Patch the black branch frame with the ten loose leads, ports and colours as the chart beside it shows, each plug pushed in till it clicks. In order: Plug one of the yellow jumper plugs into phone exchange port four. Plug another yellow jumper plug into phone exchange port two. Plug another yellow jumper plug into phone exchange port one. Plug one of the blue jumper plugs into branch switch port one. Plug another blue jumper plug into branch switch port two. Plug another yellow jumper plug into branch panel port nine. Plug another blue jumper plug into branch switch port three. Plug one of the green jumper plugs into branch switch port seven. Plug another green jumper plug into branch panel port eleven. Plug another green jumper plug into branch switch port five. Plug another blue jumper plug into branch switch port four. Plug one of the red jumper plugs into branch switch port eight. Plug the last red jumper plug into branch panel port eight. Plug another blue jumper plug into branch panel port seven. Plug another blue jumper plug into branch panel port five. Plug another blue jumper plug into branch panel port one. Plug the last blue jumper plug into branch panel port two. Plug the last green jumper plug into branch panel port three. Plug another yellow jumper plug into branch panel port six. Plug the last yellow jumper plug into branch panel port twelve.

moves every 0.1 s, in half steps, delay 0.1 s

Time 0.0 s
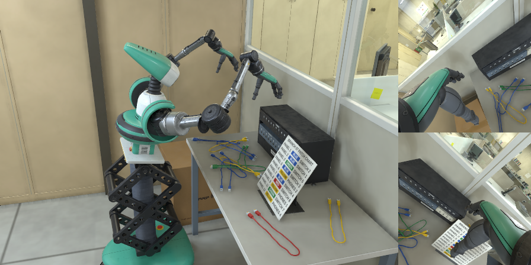C524 R580639666500600501595500532096t515488623i521606624m504606625r487607622l472604602e521641599 L542638776500600501405500469096t515512623i521394624m504394625r487393622l472396602e457635805

hold
E490507
E465524
E436545
E416559
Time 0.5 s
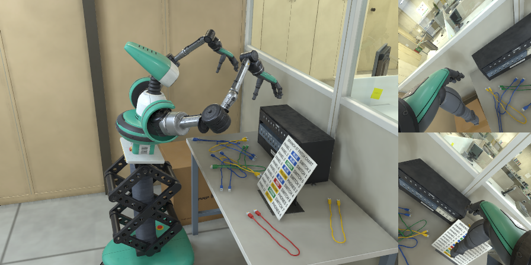C524 R580639666500600501595500532096t515488623i521606624m504606625r487607622l472604602e521641599 L542638775500600501405500469096t515512623i521394624m504394625r487393622l472396602e457635805

E418558
E442541
hold
hold
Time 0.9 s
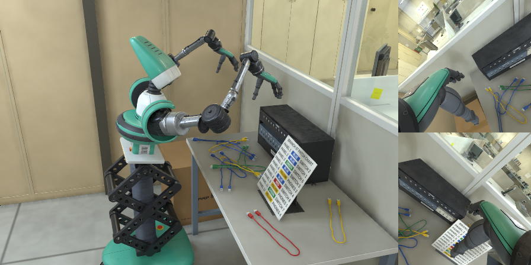C524 R580639666500600501595500532096t515488623i521606624m504606625r487607622l472604602e521641599 L542638776500600501405500469096t515512623i521394624m504394625r487393622l472396602e457635805

hold
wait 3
E501500
E517495
E546487
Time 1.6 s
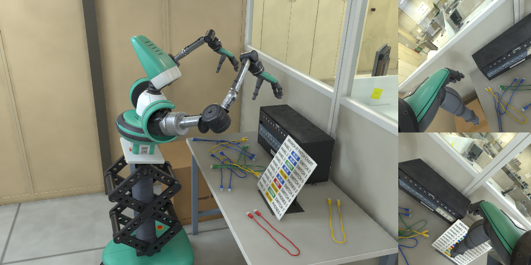C524 R580639666500600501595500532096t515488623i521606624m504606625r487607622l472604602e521641599 L542638776500600501405500469096t515512623i521394624m504394625r487393622l472396602e457635805

E579478
E603472
E608471
E591476
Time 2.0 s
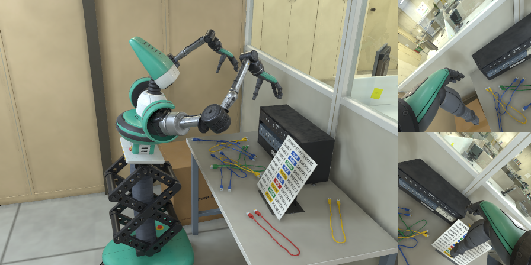C524 R580639666500600501595500532096t515488623i521606624m504606625r487607622l472604602e521641599 L542638776500600501405500469096t515512623i521394624m504394625r487393622l472396602e457635805

E558484
hold
hold
hold
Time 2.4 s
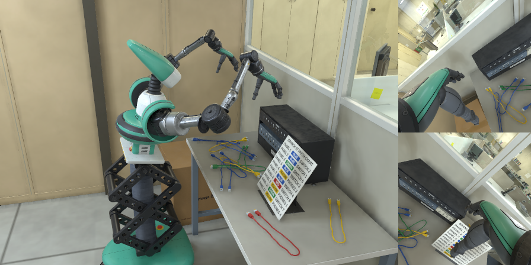C524 R580639666500600501595500532096t515488623i521606624m504606625r487607622l472604602e521641599 L542638776500600501405500469096t515512623i521394624m504394625r487393622l472396602e457635805

hold
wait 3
L502498501503500499500
L507498504506502496500
L513496511512506489500
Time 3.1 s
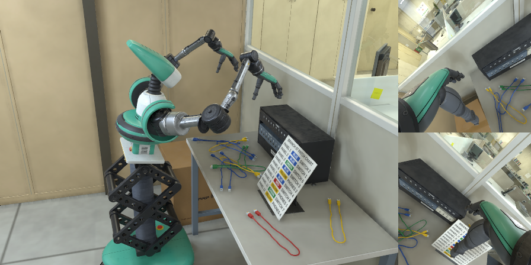C524 R580639666500600501595500532096t515488623i521606624m504606625r487607622l472604602e521641599 L542638776500600501405500469096t515512623i521394624m504394625r487393622l472396602e457635805

L522494518518510485500
L528488522525514481500e488498504
L534484526533516475500e485498506
L535478527543520472500e480500508
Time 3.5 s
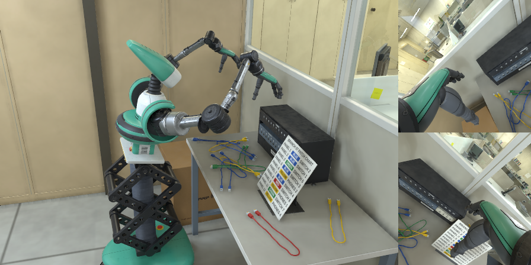C524 R580639666500600501595500532096t515488623i521606624m504606625r487607622l472604602e521641599 L547637779510599513404513476096t515512623i521394624m504394625r487393622l472396602e456636806

L537472527552524471500e480506510
L539462528561528468500e478504510
L539454523570530466500e475504511
L534446513581534466500e473506512
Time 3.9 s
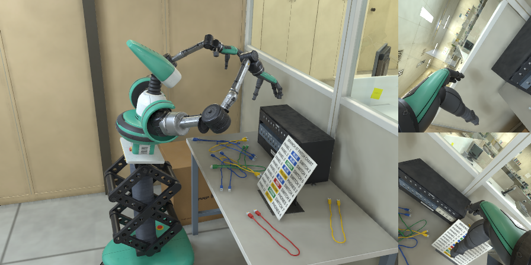C524 R580639666500600501595500532096t515488623i521606624m504606625r487607622l472604602e521642599 L556630786534584543407537502096t515512623i521394624m504394625r487393622l472396602e452636808

R498498499 L527436502590534464500e473508512
L519428494599532463500e471508511
L511418485605530463500e469506511
L501414471611528463500e472506510
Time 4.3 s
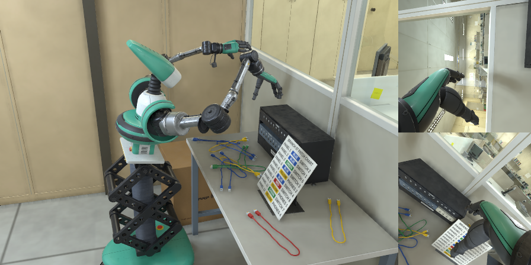C524 R580639666500600501595500532096t515488623i521606624m504606625r487607622l472604602e521641599 L563616788563535569423542549096t515512623i521394624m504394625r487393622l472396602e447637810

L489418458616524463500e472508510
L478430446619520464500e470504507
L471450434623516465500e470506507
L466478424628514469500e473506506
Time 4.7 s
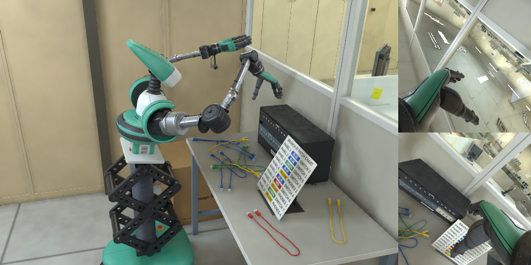C524 R580639666500600501595500532096t515488623i521606624m504606625r487607622l472604602e521641599 L562597779575462555442503581096t515512623i521394624m504394625r487393622l472396602e441638811

L464510417632512472500e472510508
L462542418633512475500
L464574429634512477500
L466602442635512481500e473512506
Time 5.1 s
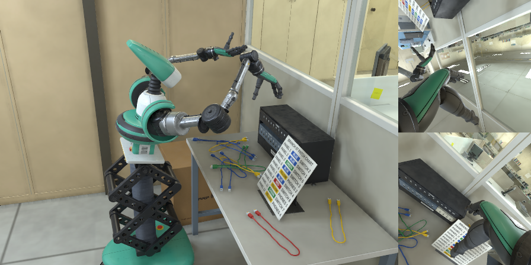C524 R580639666500600501595500532096t515488623i521606624m504606625r487607622l472604602e521641599 L554596760564424490444444561096t515512623i521394624m504394625r487393622l472396602e435640813

L471624465631512487500
L474642489626512494500
L474646515623512499500
L474648540619512504500
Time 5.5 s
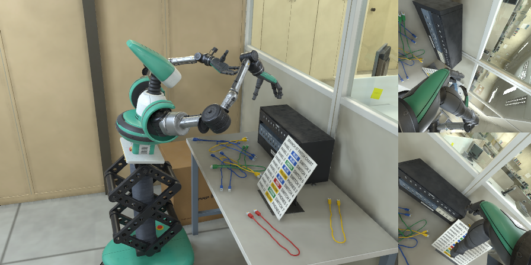C524 R580639666500600501595500532096t515488623i521606624m504606625r487607622l472604602e521641599 L547623750553461425439421498096t515512623i521394624m504394625r487393622l472396602e429643814

L471642562613512508500
L470630578606510512500e480510502
L468614590598508516500e481504500
L465596598589506519500
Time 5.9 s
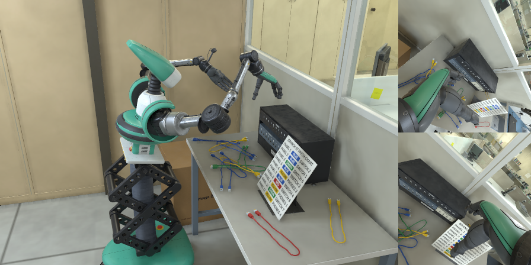C524 R580639666500600501595500532096t515488623i521606624m504606625r487607622l472604602e521641599 L541655761546531416439442446096t515512623i521394624m504394625r487393622l472396602e425646815

L462580601581504523500
L463564599572502524500
L463548593564500523500
L464536583554498520500
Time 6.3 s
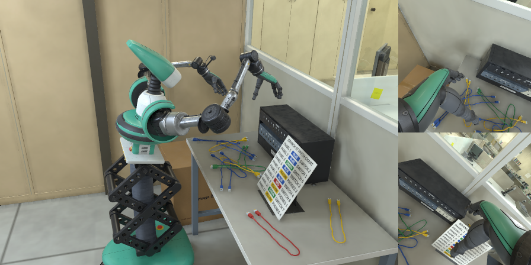C524 R580639666500600501595500532096t515488623i521606624m504606625r487607622l472604602e521641599 L533674784534578448443473423096t515512623i521394624m504394625r487393622l472396602e422649815

L466526571546496520500e492500499
L470516559539496517500
L476508547529498514500
L480506534522498511500
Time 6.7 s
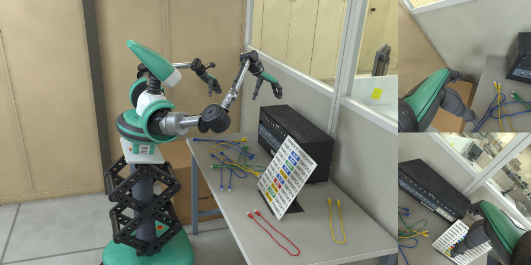C524 R580639666500600501595500532096t515488623i521606624m504606625r487607622l472604602e521641599 L525681801523595478446494416096t515512623i521394624m504394625r487393622l472396602e420650815

L489504522515498507500
L495500509
L499500502
hold
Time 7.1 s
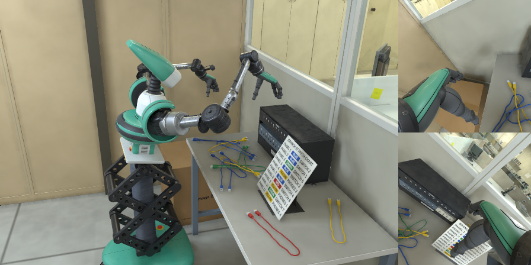C524 R580639666500600501595500532096t515488623i521606624m504606625r487607622l472604602e521641599 L522682806518598489447500415096t515512623i521394624m504394625r487393622l472396602e419651815

hold
B501499497
B503494487
B507488473
B511482460
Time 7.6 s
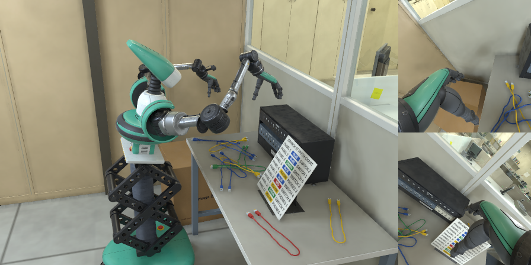C524 R580639662500600500596500529096t515488623i521606624m504606625r487607622l472604602e520641597 L526682804518598488445500416096t515512623i521394624m504394625r487393622l472396602e422651815

B514476447
B516471437
B517468429
B518466424
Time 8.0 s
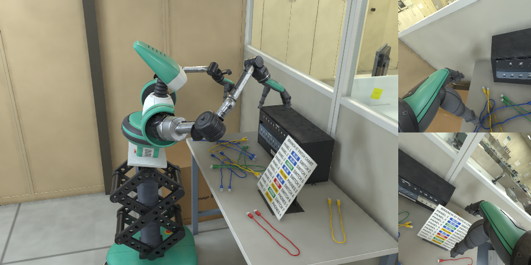C524 R584639630500600501599500514096t515488623i521606624m504606625r487607622l472604602e514641578 L552682778516598486432500426096t515512623i521394624m504394625r487393622l472396602e448651808

B519464422
B519465423
B518467427
B516470434
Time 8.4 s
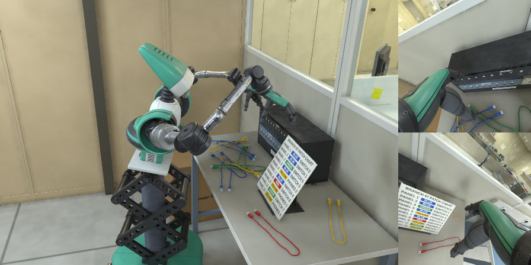C524 R579639586500600501600500492096t515488623i521606624m504606625r487607622l472604602e500641551 L581682738512598483418500443096t515512623i521394624m504394625r487393622l472396602e485651790

B514474443
B512480455
B509486468
B505493483
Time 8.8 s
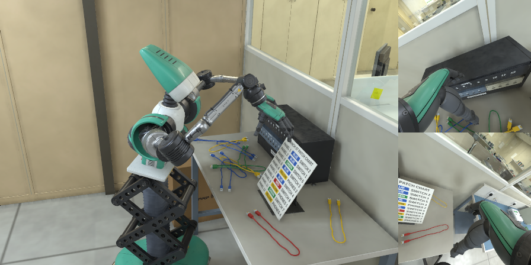C524 R570639556500600501597500477096t515488623i521606624m504606625r487607622l472604602e485641533 L595682706509598482410500456096t515512623i521394624m504394625r487393622l472396602e511651771

hold
hold
hold
hold
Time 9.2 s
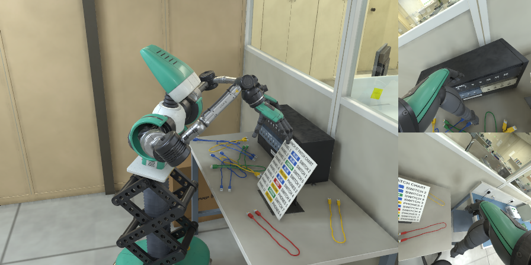C524 R568639554500600501597500475096t515488623i521606624m504606625r487607622l472604602e482641530 L596682703509598481409500458096t515512623i521394624m504394625r487393622l472396602e515651767

hold
hold
hold
R499500502
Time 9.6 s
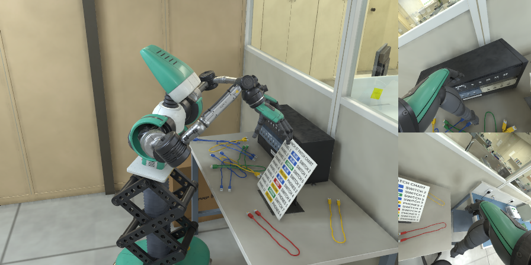C524 R569639554500600501597500475096t515488623i521606624m504606625r487607622l472604602e482641530 L596682703509598481409500458096t515512623i521394624m504394625r487393622l472396602e515651767

R504512499t500506501i500494501m500494500r500494500l500496502
R509530494500498500500t500511501i500489501m500488500r500488500l500491504
R516556490500494500500t500511501i500488501m500488500r500488500
R524578488500492500500t500512500i500488500m500488500r500488500
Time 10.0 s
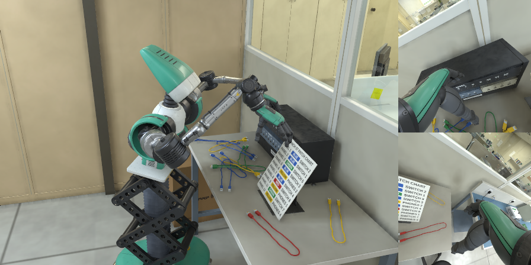C524 R570643553500600501597500476086t515496624i521597626m504598625r488598622l472598605e482643530 L596682703509598481409500458096t515512623i521394624m504394625r487393622l472396602e515651767

R531602484500490500500t500512500i500489500m500488500r500488500l501494503
R534616481500488500500t500512500i500489500m500488500r500489500l501490503
R536622478500488500500t500510500i500496500m500497500r500494500e489540488
R536622480500490500500t500501500m500499500r500499500l500496501e492536492
